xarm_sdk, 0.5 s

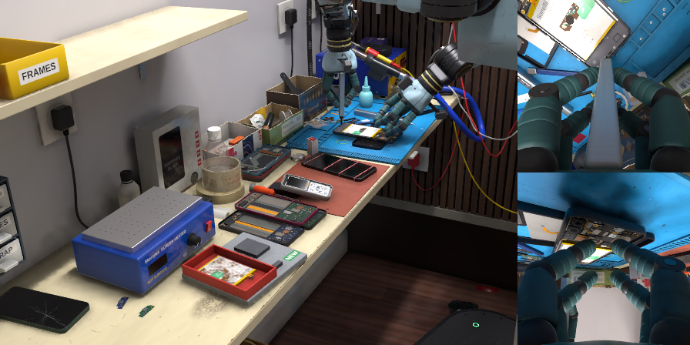R 377 -26 44, 54 46 -70, -66 76 0, 14, tips 19 -15 131, 19 15 131, -19 15 131, -19 -14 131. L 514 -25 81, -1 -2 -100, 61 79 -2, 7, tips 18 14 131, 19 -10 131, -19 -5 130, -19 5 130. Base. Camera -528 1255 645, 66 -62 -42, -70 -71 -5
right.set_servo_cartesian([377.3, -26.1, 44.0, -179.9, 45.3, -139.0])
right.set_gripper_position(105)
right.move_thumb(18.5, -14.9, 131.2)
right.move_index(18.6, 15.2, 131.2)
right.move_middle(-18.6, 14.5, 130.8)
right.move_ring(-18.6, -14.4, 130.9)
left.set_servo_cartesian([514.3, -24.9, 80.8, -178.7, 0.4, 142.5])
left.set_gripper_position(53)
left.move_thumb(18.1, 13.6, 131.0)
left.move_index(18.6, -9.5, 130.8)
left.move_middle(-18.6, -4.9, 129.9)
left.move_ring(-18.6, 5.2, 130.2)
base.move(0.0, 0.0, 0.0)

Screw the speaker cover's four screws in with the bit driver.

right.set_servo_cartesian([378.1, -26.7, 37.3, -180.0, 44.9, -139.3])
right.set_gripper_position(129)
right.move_thumb(18.9, -16.1, 132.1)
right.move_index(18.6, 16.3, 132.2)
right.move_middle(-18.6, 14.9, 131.0)
right.move_ring(-18.6, -14.8, 131.1)
left.set_servo_cartesian([519.4, -15.8, 72.1, -178.5, -0.1, 175.5])
left.set_gripper_position(0)
left.move_thumb(19.1, -3.4, 124.0)
left.move_index(17.6, 15.3, 116.9)
left.move_middle(-18.6, 15.2, 118.1)
left.move_ring(-18.6, -15.5, 118.3)
base.move(-0.1, -0.1, 0.0)
